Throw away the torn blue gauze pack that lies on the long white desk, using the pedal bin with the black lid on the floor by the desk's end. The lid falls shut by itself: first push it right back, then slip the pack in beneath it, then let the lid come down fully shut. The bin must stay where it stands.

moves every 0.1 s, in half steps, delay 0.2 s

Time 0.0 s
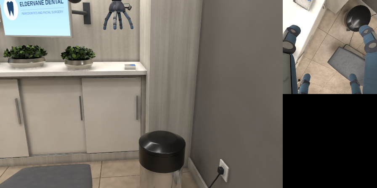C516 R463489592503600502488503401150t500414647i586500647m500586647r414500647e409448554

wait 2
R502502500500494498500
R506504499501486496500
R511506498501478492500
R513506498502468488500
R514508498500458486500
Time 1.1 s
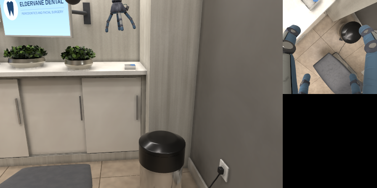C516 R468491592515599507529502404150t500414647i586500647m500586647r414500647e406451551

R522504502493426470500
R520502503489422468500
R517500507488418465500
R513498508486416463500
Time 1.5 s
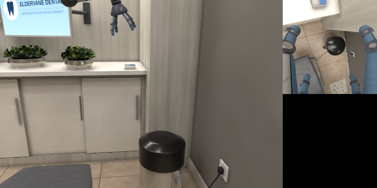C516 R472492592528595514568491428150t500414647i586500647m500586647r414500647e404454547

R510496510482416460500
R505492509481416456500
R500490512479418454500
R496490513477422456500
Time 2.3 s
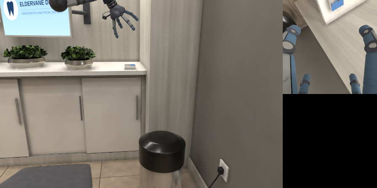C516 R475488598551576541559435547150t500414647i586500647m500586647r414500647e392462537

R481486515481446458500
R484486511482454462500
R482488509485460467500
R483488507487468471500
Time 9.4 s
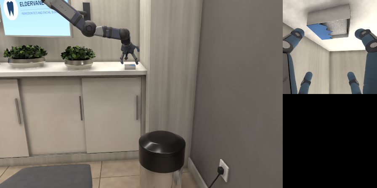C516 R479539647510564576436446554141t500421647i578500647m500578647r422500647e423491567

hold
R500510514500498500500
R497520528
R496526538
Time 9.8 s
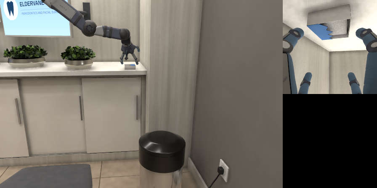C516 R478540647510564576436446554142t500421647i579500647m500579647r421500647e424491568

R496528536
R498524534
R497520528498500500500
R499512516
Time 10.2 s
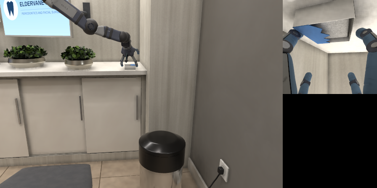C516 R477546655509564576435446553142t500421647i579500647m500579647r421500647e424488574

hold
hold
Rt500503500i499500500m500499500r501500500
Rt500506500i495500500m500495500r505500500
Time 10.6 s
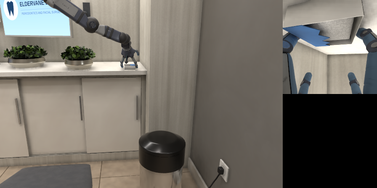C516 R477547657509565576435446554141t500422647i579500647m500579647r421500647e425486575

Rt500509500i492500500m500492500r508500500
Rt500510500i490500500m500490500r510500500
Ri490500500m500490500r510500500
Rt500505500i496500500m500496500r504500500
Ri502500500m500496500r504500500
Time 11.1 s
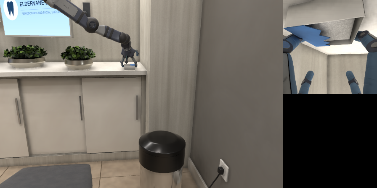C516 R477547657509565576435446554119t500433647i568500647m500568647r432500647e425487575

Rt500496500i495499500m500497500r503500500
Rt500499501i488498501m500491501r509500501
Rt500502501i486499501m500490501r510500501
R500498500t500508501i487498500m500487500r513500500
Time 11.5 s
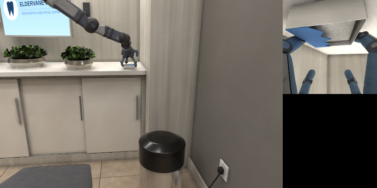C516 R477547657509565576435446554116t500431647i565501647m500563647r437500647e425487575

R500482498t500512500i489497499m500489499r511500499
R499466494500502500500t500509499i492495499m500494499r506500499
R499462480500506500500t500505499i495492499m500501499r499500499
R498468465500512500500t500502500i495492500m500504500r496500500
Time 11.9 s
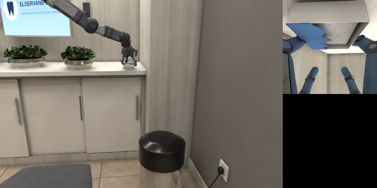C516 R477543657510565576436446554098t500436647i560505647m500550647r450500647e424489574

R497482449500522500500t500501500i496494500m500506500r494500500
R495492434502530500500i496495500m500505500r495500500
R492496426502532500500t500502500i497496500m500504500r496500500
R495496424500534500500t500502500m500503500r497500500
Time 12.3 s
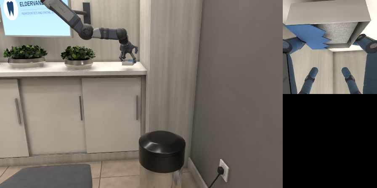C516 R477539646522565573445446564105t500434646i562503647m500555647r445500647e415500567

R497496424500534500500
R495496424500534500500t500501501i497497500m500502500r498500500
R495496424500534500500
R496496426500536500500
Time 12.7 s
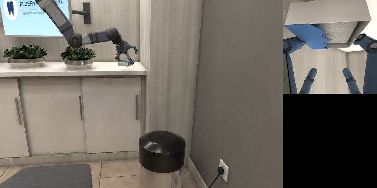C516 R476538629540565565463446576108t500433646i563503646m500557647r443500647e402510559

R497500424500536500500t500502500m500501500r499500500
R495504420500534500500
R496518416500534500500
R497532412500534500500
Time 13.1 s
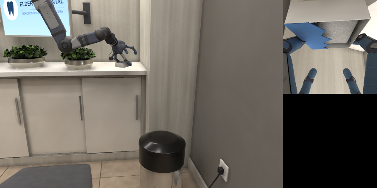C516 R476538611555565553485446583110t500433646i563502646m500558647r442500647e389516554

R494546414498530502500
R496556416498526502500
R500564419498524502500
R497570420497522504500
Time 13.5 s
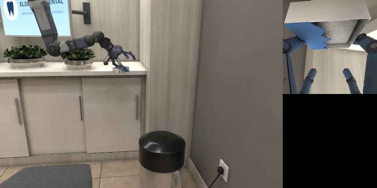C516 R475547592565566539504446584110t500433646i563502646m500559647r441500647e374520551

R497570422497520504500m500501500
R497570424498520502500
R497570424498522502500
R497570424499522504500
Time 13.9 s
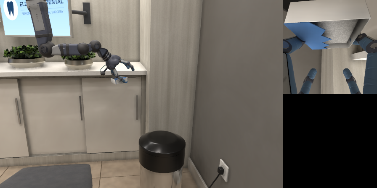C516 R474562575568568528518447583110t500433646i563502646m500559647r441500647e366520550

R499570423499520504500
R499570423497520504500
R497568424497522504500
R496566426497522504500
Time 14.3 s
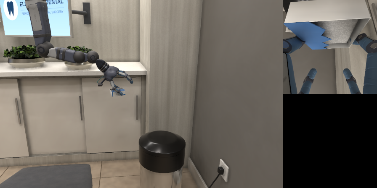C516 R474578558570570517532448579110t500433646i563502646m500559647r441500647e365521549

R498562431498518502500
R498554439498516502500
R498542453500514502500
R499528469500510502500
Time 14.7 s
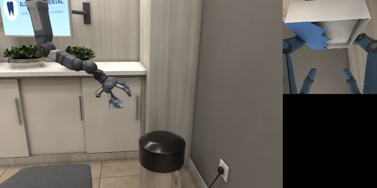C516 R473592542570571506544450575110t500433646i563502646m500559647r441500647e369520548

R501514484
hold
hold
hold
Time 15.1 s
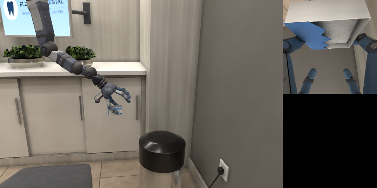C516 R473596538570571503548450573110t500433646i563502646m500559647r441500647e371520547

R500502502
R500506500e500508500
R500514500e500516500
R500522500e500524500
R500530500e500530500
